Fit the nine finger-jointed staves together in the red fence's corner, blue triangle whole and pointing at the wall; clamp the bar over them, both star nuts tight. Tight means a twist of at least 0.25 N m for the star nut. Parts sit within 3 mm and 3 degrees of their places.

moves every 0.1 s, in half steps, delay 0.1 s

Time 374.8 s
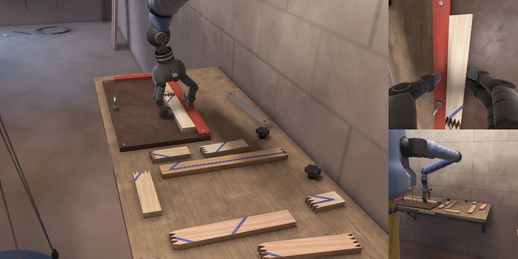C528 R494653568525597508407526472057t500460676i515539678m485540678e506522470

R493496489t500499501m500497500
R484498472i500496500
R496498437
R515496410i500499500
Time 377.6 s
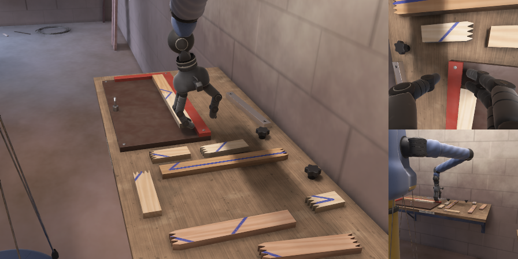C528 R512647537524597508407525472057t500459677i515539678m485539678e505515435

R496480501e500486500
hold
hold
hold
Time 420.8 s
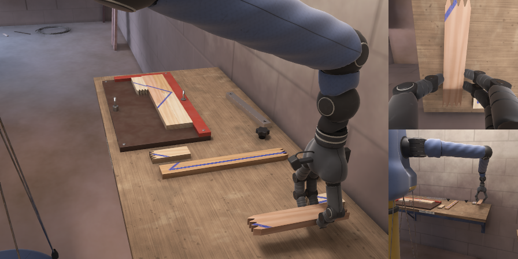C528 R572646425501600501472499596038t500469675i515530677m485531677e482514379

R421496609501470503500
R420498608499470502500
R421496609499470502500
R421496611501470503500e521494530
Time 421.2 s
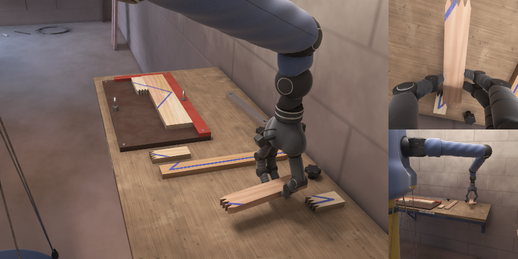C528 R554645451500600501449500586038t500469675i515530677m485531677e484512381

R418496612501470503500e524492535
R421496609502470501500e524498542
R421498609501470503500e528500547
R421496609501470503500e530500554
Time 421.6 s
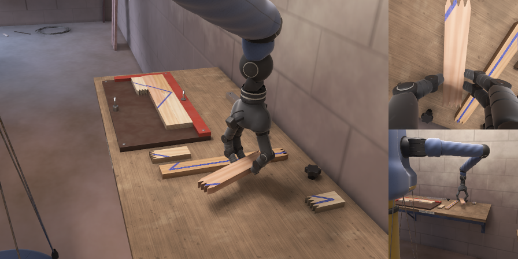C528 R539645471500600501433499574038t500469675i515530677m485531677e487511386

R421496609500470500500e531502559
R421496609500470500500e533500566
R420496608501470503500e532506574
R419496610501470503500e533502578
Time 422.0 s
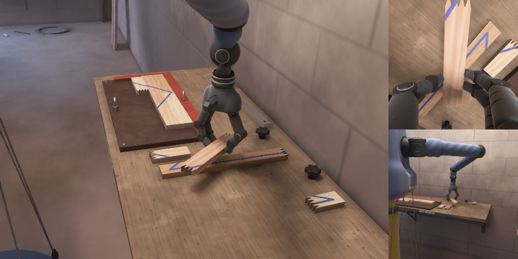C528 R523645495500600501418500558038t500469675i515530677m485531677e494510399

R420498608499470502500e533504585
R424494607500470500500e530506592
R422498607500470500500e528508594
R421494609502470501500e524506599
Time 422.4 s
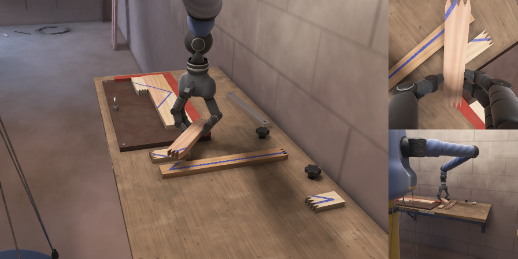C528 R506645518500600500407500538038t500469675i515530677m485531677e501510419

R421494609502470501500e520506604
R420498608499470502500e518508609
R420496608499470502500e514510614
R423494609500472500500e507504618
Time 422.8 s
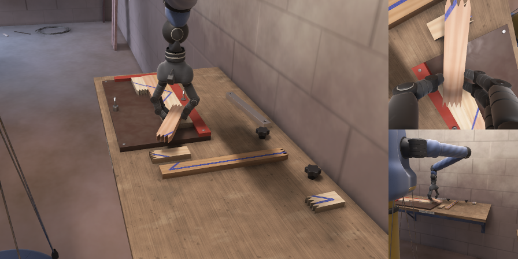C528 R489645541499600500401499516038t500469675i515530677m485531677e506511443

R419498610500470500500
R420498608500470500500
R423492609502470501500e490504617
R420498608502470501500e485502621
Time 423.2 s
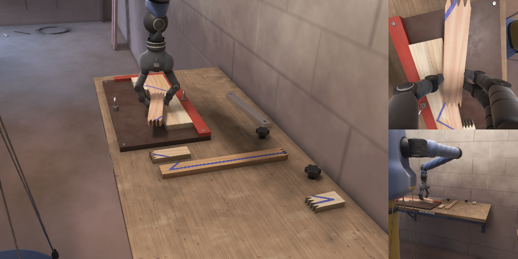C528 R473645564499600500400499494038t500469675i515530677m485531677e507512470

R427498600502474501500
R435502588500476500500
R451508564500482500500
R470514540500488500500
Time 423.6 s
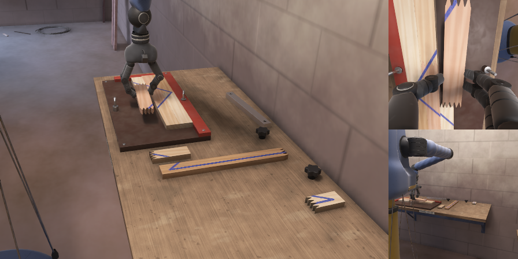C528 R458646585498600500403498474038t500469675i515530677m485531677e502513495

R485514518
R494506506
R497500501503500499500
hold
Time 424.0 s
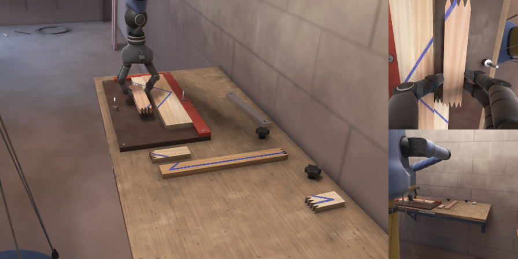C528 R455648588499600500404498471038t500469675i515530677m485531677e500516502

hold
R499504497
R499514496498500499500
R499522496
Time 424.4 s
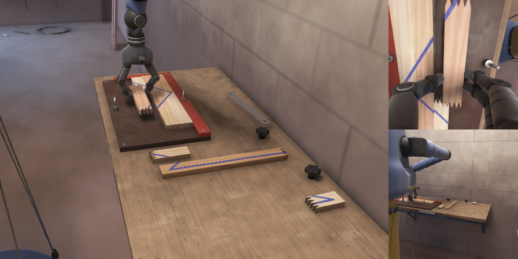C528 R455649588499600500404499471038t500469675i515530677m485531677e500516501

R498524499e499512504
R498522499
R498516499t500527490i500477493m500478494
R496508501
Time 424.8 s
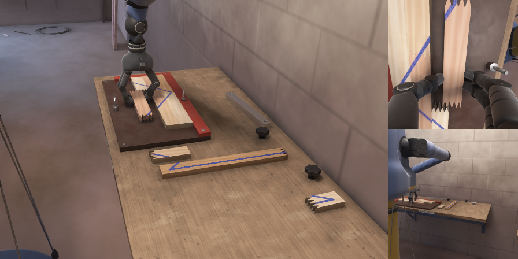C528 R456655587499600500404499471038t500469675i515530677m485531677e500519502

hold
R497498501
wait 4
R496498499t500526491i500478494
hold
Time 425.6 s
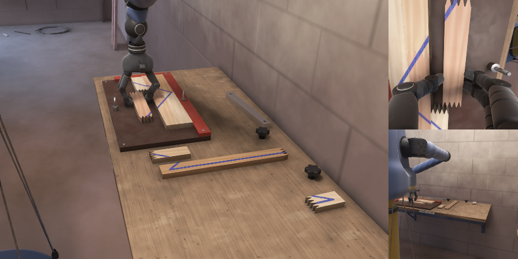C528 R456656587499600500404499471038t500469675i515530677m485531677e500520502

hold
Rt500526491i500479493m500479494
Rt500525491m500480494
Rt500513496i500489497m500490497
R497496501t500500499i500499500m500499500
Rt500499500i500501500m500501500
Rt500498500i500503500m500503500
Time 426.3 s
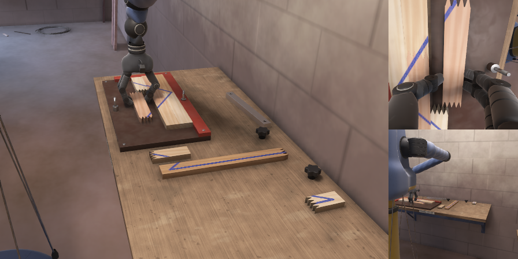C528 R455656587499600500404499471040t500468675i515531678m485531677e500520502

R498492499503500492500t500497500i500504500m500504500
R500488500508500477500t500494500i500507500m500506500
R499486502511500468500t500495501m500505500
R501486503510500463500t500496501
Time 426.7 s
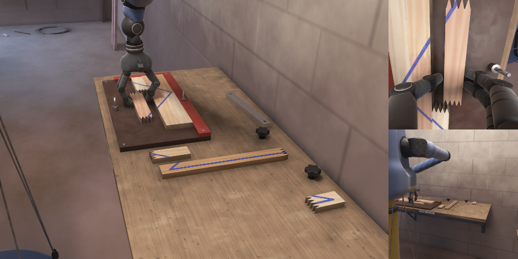C528 R456655587506600502404507471049t500464675i515535678m485535678e500519503

R511490506508500471500
R524494510
R533496509501500496500
R529498508
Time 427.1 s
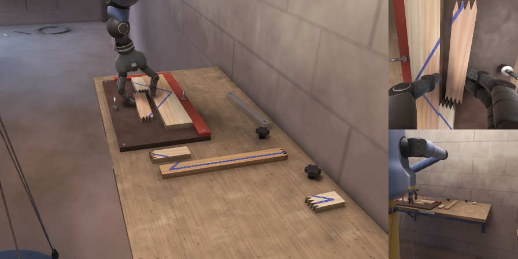C528 R459653589524597508407526472056t500460676i515539678m485538678e498516509

R519498506
R513498506i500499500
R499494504
R484492499m500497500e498494506
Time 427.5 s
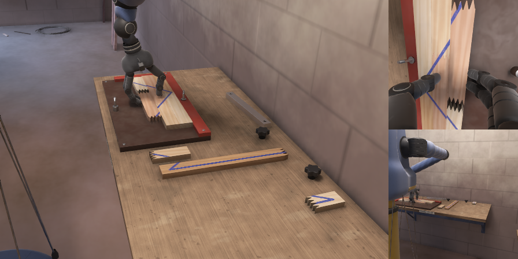C528 R464653590524597508408526472059t500460676i515542678m485542678e498516507

R476480496i500496499e497484508
R480456496499500502500i500498500
R487448496498500506500i500499500
R494456498497500508500i500501500
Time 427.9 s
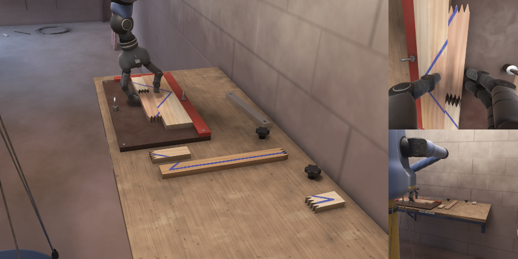C528 R461648589524597509407526472056t500460676i515539678m485539678e498512508

R497472501498500506500i500501500
R499486504
R497496503497500501500
R497498501
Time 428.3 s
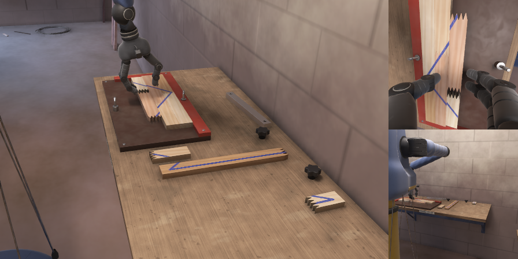C528 R461642589521598508407522472056t500460676i515539678m485539678e499508505

hold
R501498492500496500500
R504498480500490500500
R513496462499480502500
